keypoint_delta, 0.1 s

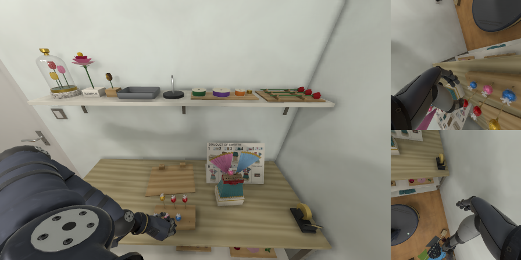R 472 402 -71, -32 91 -28, 69 42 59, 96, tips 15 -12 123, 21 106 124, 4 106 125, -13 107 122, -28 104 102. L -125 651 288, 24 61 75, -72 -41 56, 37, tips 15 -21 124, 24 -73 126, 6 -73 125, -10 -40 66, -21 -39 60. Base. Head 34 32. Camera 845, 0 52 85, 100 0 0

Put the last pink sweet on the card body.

R500500500t500500500 L457513485508501500505509487t500500500i500500500r500500500l500500500 B500500500 E499500
